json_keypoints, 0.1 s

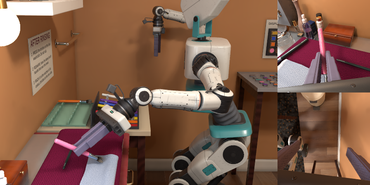R 338 -414 214, 0 0 -100, 0 -100 0, 128. L 430 834 125, 66 54 -53, 64 -77 0, 13. Base. Camera 94 1713 580, 16 -95 -28, -99 -17 1
{"right": {"points": [338.4, -414.4, 334.1, 338.5, -340.4, 214.1, 338.5, -488.4, 214.1]}, "left": {"points": [351.1, 769.2, 189.0, 440.1, 821.4, 125.5, 419.3, 846.5, 125.5]}, "base": [0.0, 0.0, 0.000]}

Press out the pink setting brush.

{"right": {"points": [338.5, -414.4, 334.0, 338.5, -340.4, 213.9, 338.5, -488.4, 214.0]}, "left": {"points": [353.5, 770.8, 175.7, 438.5, 827.6, 112.0, 425.8, 843.0, 112.0]}}
